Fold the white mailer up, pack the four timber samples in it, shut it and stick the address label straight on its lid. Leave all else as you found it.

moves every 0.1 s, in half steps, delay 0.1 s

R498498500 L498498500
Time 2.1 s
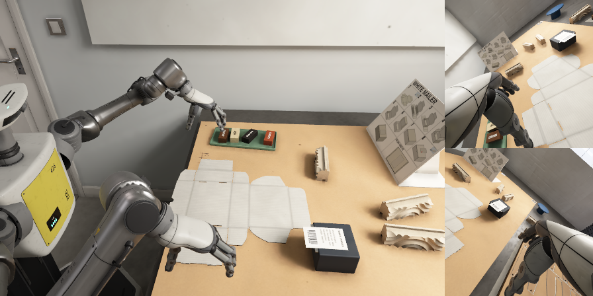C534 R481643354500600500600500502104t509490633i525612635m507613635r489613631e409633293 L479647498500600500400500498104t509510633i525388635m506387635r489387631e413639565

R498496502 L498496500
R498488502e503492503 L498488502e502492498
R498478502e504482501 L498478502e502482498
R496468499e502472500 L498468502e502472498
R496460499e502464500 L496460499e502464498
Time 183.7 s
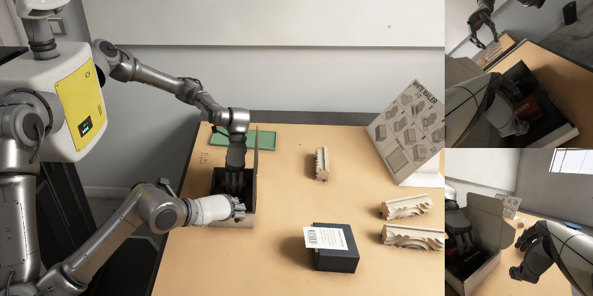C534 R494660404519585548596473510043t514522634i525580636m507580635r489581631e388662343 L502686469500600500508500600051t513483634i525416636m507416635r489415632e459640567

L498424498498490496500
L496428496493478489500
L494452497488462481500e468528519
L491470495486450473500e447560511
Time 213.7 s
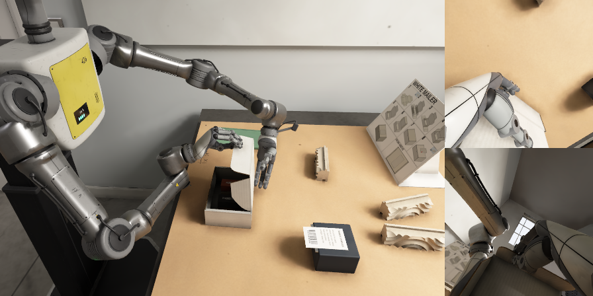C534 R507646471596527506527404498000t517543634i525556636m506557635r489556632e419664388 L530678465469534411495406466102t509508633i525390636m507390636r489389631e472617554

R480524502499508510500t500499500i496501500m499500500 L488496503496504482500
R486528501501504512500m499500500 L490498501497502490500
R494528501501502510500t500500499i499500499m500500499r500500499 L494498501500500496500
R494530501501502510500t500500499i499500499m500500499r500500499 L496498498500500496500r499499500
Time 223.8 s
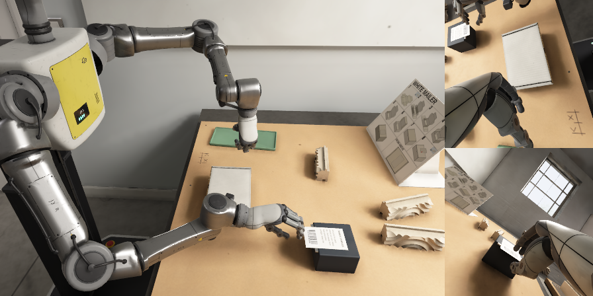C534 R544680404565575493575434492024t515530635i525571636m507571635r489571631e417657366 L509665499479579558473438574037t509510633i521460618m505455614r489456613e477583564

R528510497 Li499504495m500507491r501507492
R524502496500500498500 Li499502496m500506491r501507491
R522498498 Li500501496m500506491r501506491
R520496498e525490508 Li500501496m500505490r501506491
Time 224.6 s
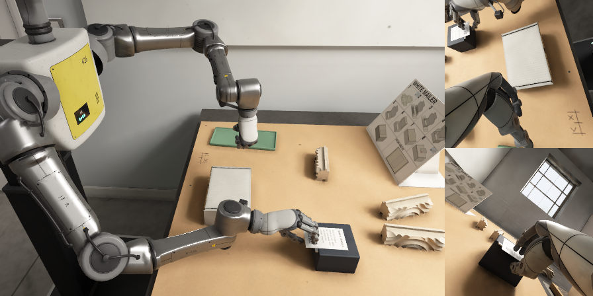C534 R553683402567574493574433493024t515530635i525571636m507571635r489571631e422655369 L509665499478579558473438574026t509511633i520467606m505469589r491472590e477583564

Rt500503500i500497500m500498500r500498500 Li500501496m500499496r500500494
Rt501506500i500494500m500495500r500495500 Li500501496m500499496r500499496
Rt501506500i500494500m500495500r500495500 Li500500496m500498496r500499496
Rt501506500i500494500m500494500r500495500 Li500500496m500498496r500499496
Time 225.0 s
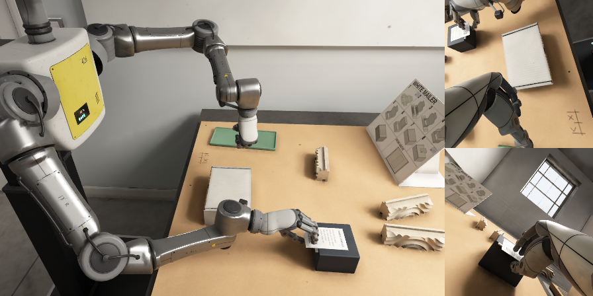C534 R553683402567574493574433493017t516534635i525566636m507567636r489568631e422655369 L509665499478579558473438574026t509511633i520469600m505468584r491473582e477583564

Rt501505500i500494500m500494500r500495500 Li500500496r500499496
Rt501505500i500494500m500494500r500495500 Li500500496m500498497r500498497
Ri500493500m500499500r500495500 Li500500496m500498497r500498497
Rt501505499i500497499m500498499r500494500 Li500499496m500498497r500498497
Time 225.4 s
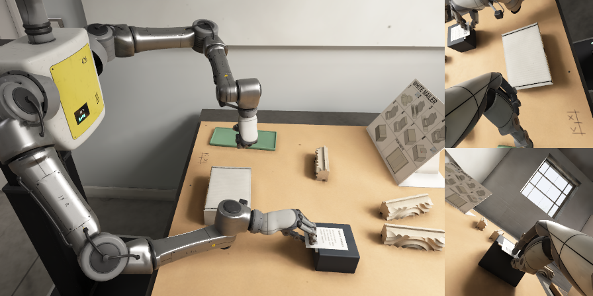C534 R553682402567574493574433493007t516538635i525560636m507562636r489562631e422655369 L509665499478579558473438574028t509511633i520468595m505466579r491471577e477583564

Rt501510497i499496498m499496498r500494500 Li500499497m500498497r500498497
Rt502516494i498493496m499496498 Li500499497m500498497r500498497
Rt502516494m500495498 Li500499496m500498497r499498497
Rt501515495r500497499 Li500499496m500498497r499498497
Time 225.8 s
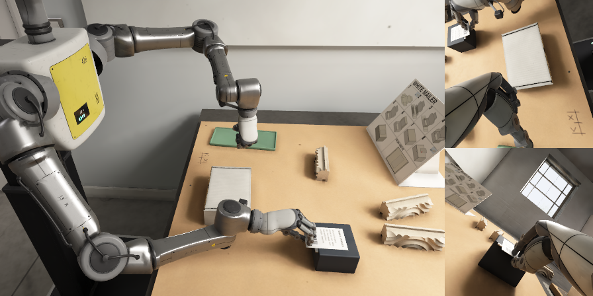C534 R553682402567574493574433493004t517540634i525559635m506562636r489556632e422655369 L509665499479579558473438574030t509511633i520467590m505463575r491468573e477583564

Rt501513495 Li500499496m500497497r500498497
Rt501513495 Li500499496r500498497
Rt501513496 Li500499496m500497497r500498497
Rt501513496 Li500499497m500497498r500498497
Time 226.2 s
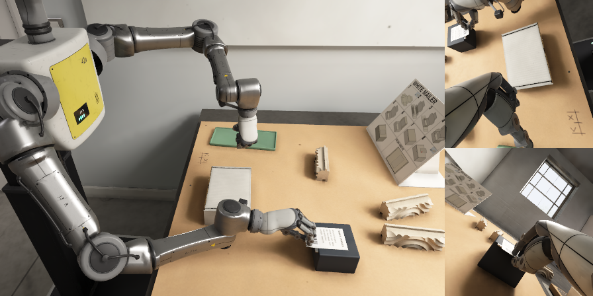C534 R553682402567574493573433493003t517541634i524558635m507561635r489556632e422655369 L509665499478579558473438574032t509511633i520466584m505460572r490466569e477583564

Rt501513496 Li500499497m500497498r500497498
Rt501513495 Li501498497r499497498
Rt501513495 Li501498497r499497498
Rt500513495r500496498 Li500498497r499497498
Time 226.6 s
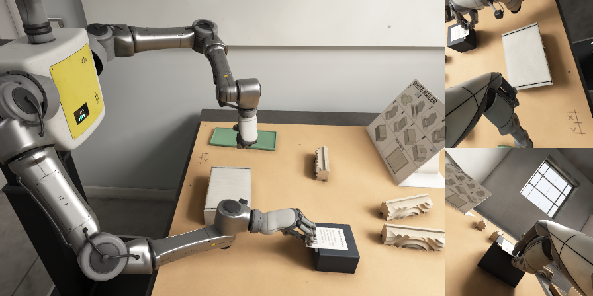C534 R553682402567574493573433493003t517541634i524558635m507561635r489556632e422655369 L509665499478579558473438574034t509511633i521464580m505456569r490462565e477583564

Rt500513496 Li500498497r500498498
R498500500t500513496 Li500498497
R496490500502500498500t500513495r500497499 Li500498497
R494478501501500494500t500513495 Li500498497
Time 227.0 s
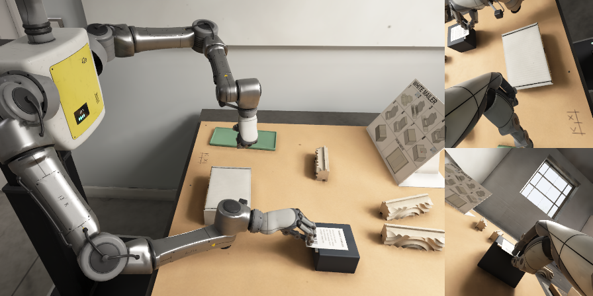C534 R553681402568573493573432493001t517542634i524558635m507560635r489556631e422655369 L509665499478579558473438574036t509510633i521461576m505456569r489459563e477583564

R490466503499500492500t500512496r500496498 Li501498497
R484454503499500490500t499510497i499493498 Li501498497
R480438502499500486500t499508497m499497498r500499500 Li501498497
R476426502499500484500t498507497i499493497m499496498r500501501e490494481 Li500498498
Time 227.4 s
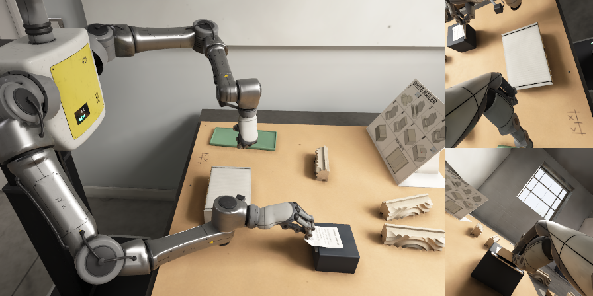C534 R551672403573568493568427493000t518546633i525557635m507559635r489552630e419656367 L509665499479579558473438574037t509510633i522458572m505456569r489459563e477583564

R472418503499500484500t498507497e490492477 L498500500i500498498
R464420503499500486500t498508498e486494477 Li500497498
R446430505499500488500t498508498i499494498m500497499r500499500e472502476
R424446509499500490500t498508498e458508476 L498498502500500498500
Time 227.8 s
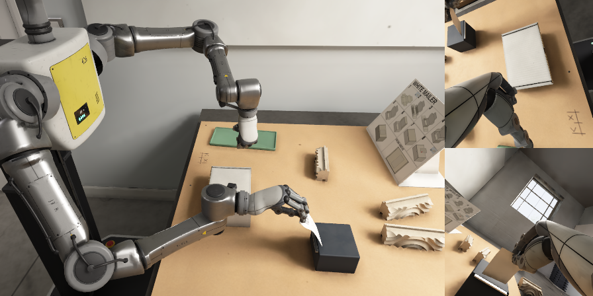C534 R543656403579561492560420494000t518545633i525557635m506559635r489553631e415655361 L509665499478579558473438574039t509510633i522455569m505456569r489459563e477583564

R407466511t497508497e442512477
R399482511t497508497i498493497m500495498e434514480
R399490519t497508497r500499500e437518488
R405492533t497508497e444520501
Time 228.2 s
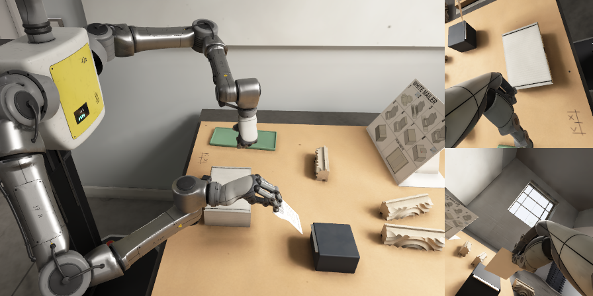C534 R523651406581559492558419494000t518545633i524557635m506558635r489552631e401658357 L509665499479579558473439574039t509510633i522454569m505456569r489459563e477583564

R421494557500500498500t497508497e466526523
R439494582t497508497e488530545
R452494595t497508497e504534562
R459492600500500498500t496508497e508532570
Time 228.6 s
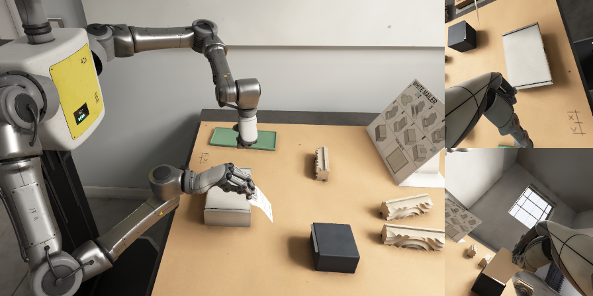C534 R509649421581558492558418494000t518545633i524557635m506558635r489551631e397664364 L509665499479579558473439574039t509510633i522454569m505456569r489459563e477583564

R461494600500498498500t496508497e509530574
R461492598500498498500t496508497e509528574 L496498500
R461492598500498498500t496508497e509526576
R463496596t495508497e507522574
